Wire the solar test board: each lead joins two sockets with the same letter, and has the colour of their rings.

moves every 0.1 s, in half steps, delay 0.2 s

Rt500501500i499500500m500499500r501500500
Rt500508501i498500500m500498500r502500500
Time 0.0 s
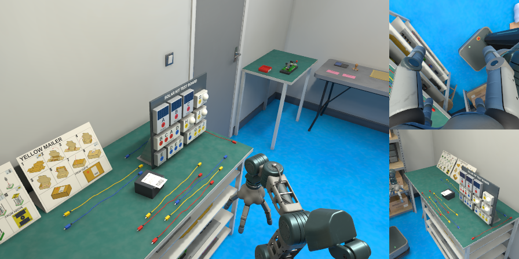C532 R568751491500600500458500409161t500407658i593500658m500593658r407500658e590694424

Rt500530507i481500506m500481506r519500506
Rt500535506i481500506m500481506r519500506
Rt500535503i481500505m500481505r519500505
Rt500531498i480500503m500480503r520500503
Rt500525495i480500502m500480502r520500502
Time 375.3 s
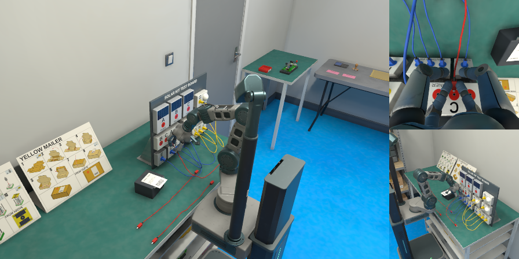C532 R485758622459587527410465475028t500472657i528500658m500519659r482500659e569675570

hold
R492498503
R484496508
R481496509
R485496509
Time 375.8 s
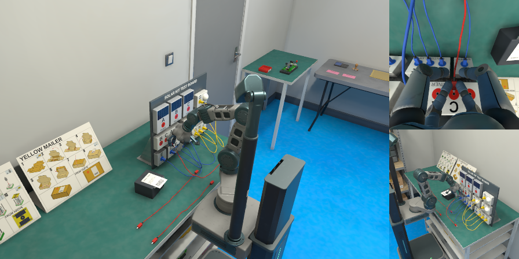C532 R484758623458586527410464474028t500472657i528500658m500519659r482500659e569674570

R492496508501500503500
R494498504505500504500
R494496504506502507500
R492496503507500509500
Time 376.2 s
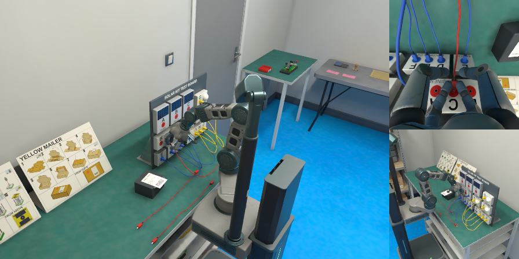C532 R482758624458586527410464474028t500472657i528500658m500518659r482500659e566674571

R491494505506500511500
R491494505507500509500m500495497r504500498
R491494505506500507500m500493496r505500497
Rm500492495r507500495
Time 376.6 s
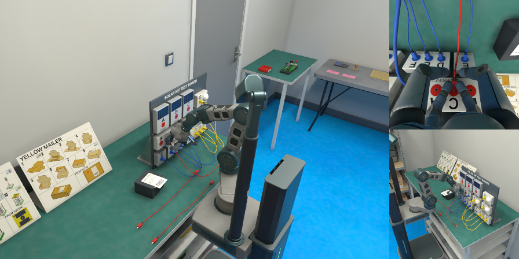C532 R481758625454583530412461473028t500472657i528500658m500518659r482500659e567674570

Rm500489494r509500495
Rm500487493r511500494
R491494505m500485493r513500495
hold
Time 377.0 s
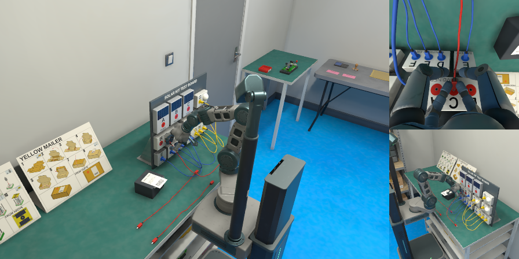C532 R481758625452582532413460472028t500472657i528500658m500519658r482500658e568675570

R491492505504500506500
R489490506507500509500
R489490506508500512500e511498505
R487488505508500512500e513498505
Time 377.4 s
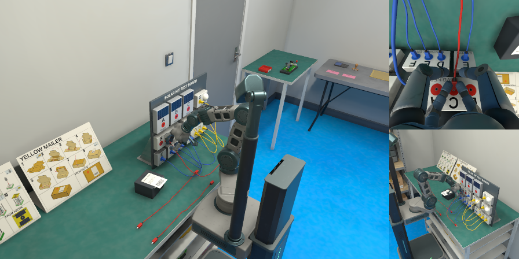C532 R481758625452581532413459472028t500472657i528500658m500519658r482500658e569675570

R486486507509500515500e512500503
R490492504508500512500m500495499r503500499e510500502
R492494503m500492499r505500498e507498505
Rm500489498r507500497
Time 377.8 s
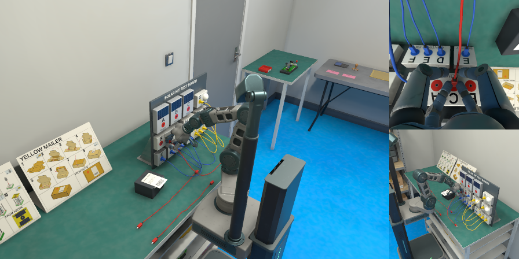C532 R480756626446576536416455470029t500472657i528500658m500519658r482500658e571674570

R494500504m500487496r509500496
R492504503m500484493r512500495
Rm500485493r513500494
R491504505
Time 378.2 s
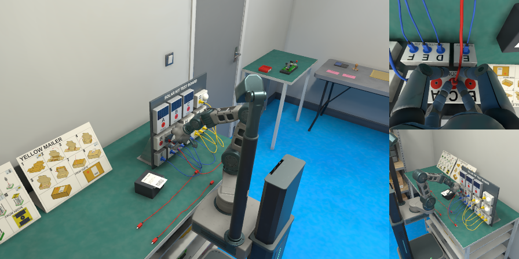C532 R480755626444574538417453469029t500472657i528500658m500519660r482500658e572674571

hold
hold
hold
Rm500503500r495500500
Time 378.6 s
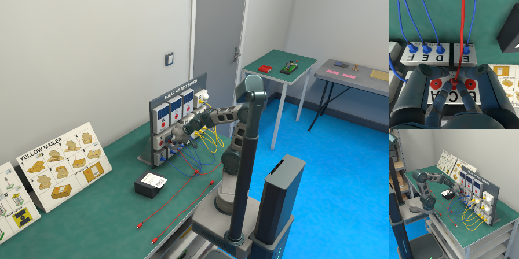C532 R479756626444573538417453469028t500472657i528500658m500519660r482500658e572674571

Rm500505500r492500500
Rm500506500r492500499
Rr491500500
Rm500505502r492500502
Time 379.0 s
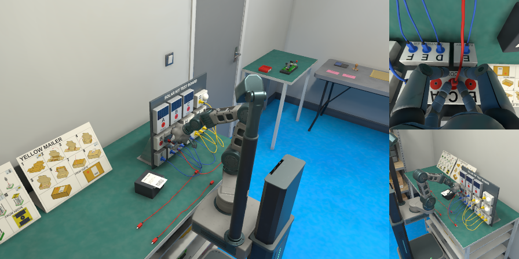C532 R479756626444573538418453469030t500472657i528500658m500521659r478500657e572674571

Rm500503503r494500504
hold
hold
hold
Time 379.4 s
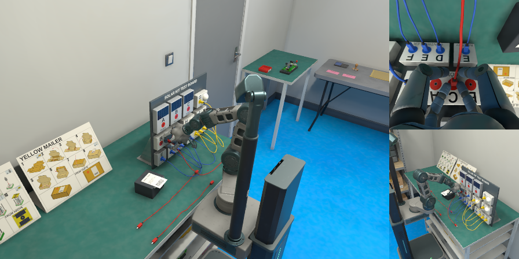C532 R479756626444573538417453469031t500472657i528500658m500521660r477500657e571674571

R503498499508502512500e517498505
R509496493514504523500
R513492490517504527500m500499499r502500500
R512494488514504523500m500499498
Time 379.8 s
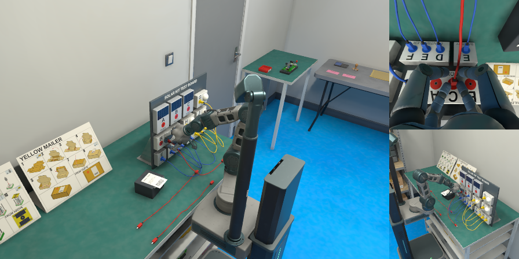C532 R479755626440569541420449468032t500472657i528500658m500522661r475500659e573674571

R508496492509502515500m500501498r504500498
R506498496m500502498r500500499
hold
R500500500500500500500m500501499
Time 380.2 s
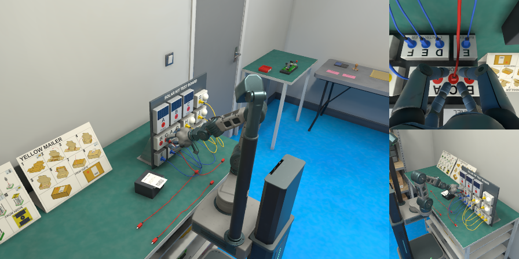C532 R481754624432556548427442465032t500472657i528500658m500522659r477500658e578674571

Rm500501499
hold
Rt500511500i492500501m500492500r508500500
Rt500513501m500492500
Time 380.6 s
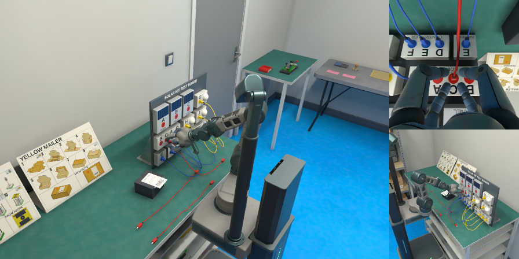C532 R481754624432556548427441465033t500472657i528500658m500524658r476500658e578674571

Rt500512500i492500501
Ri492500500
Ri492500500
Rt500502499i491500498
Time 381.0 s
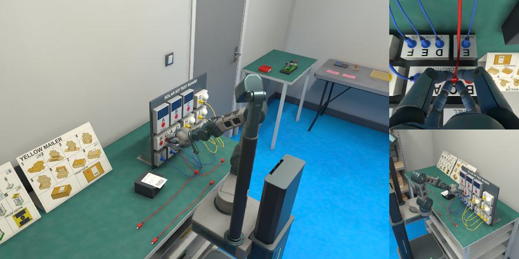C532 R481754624432556548427442465013t500484658i520500659m500516658r484500658e578674571

Rt500503499i490500498
Rt500504499i489500497
Rt500505499
Rt500505498
Rt500505497i490500496
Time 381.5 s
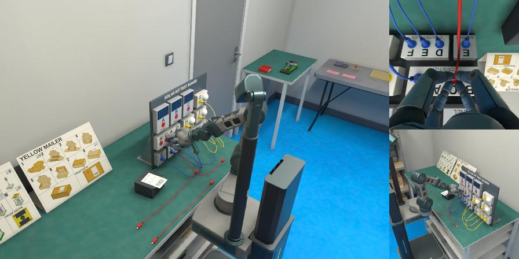C532 R482754624432556548427442465011t500486658i515500660m500516658r484500658e578674571

Rt500505496
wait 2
R498496504
R500494506
R497494507
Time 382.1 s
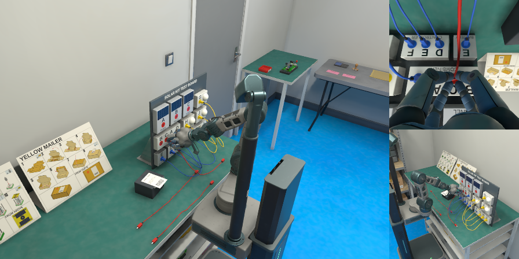C532 R481754624432556548427442465011t500486657i515500661m500516658r484500658e578674571

R494498508
R491500507
R491498507t500500501
Rt500500502
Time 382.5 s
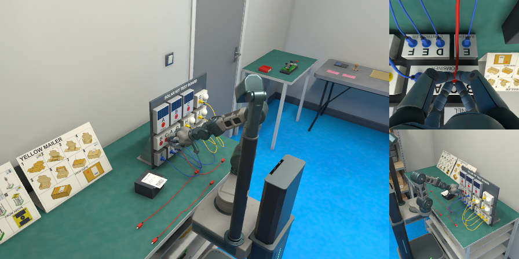C532 R482753624433557547427442465011t500486657i515500661m500516658r484500658e579674571

hold
Rt500502501
Rt500503499
Rt500504497
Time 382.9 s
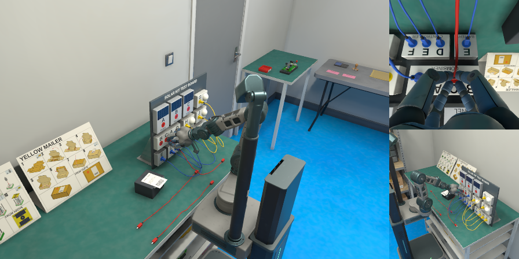C532 R482753625433557547426442465012t500485659i515500661m500516658r484500658e578674571

R489498506
R488498508
R485498511
R481498514
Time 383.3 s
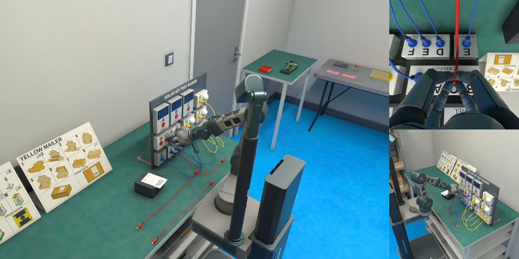C532 R481753624433557547426442465012t500485658i515500661m500516658r484500658e578674571

R480496516t500501500
R480496518
R484498513t500503499
Rt500504498
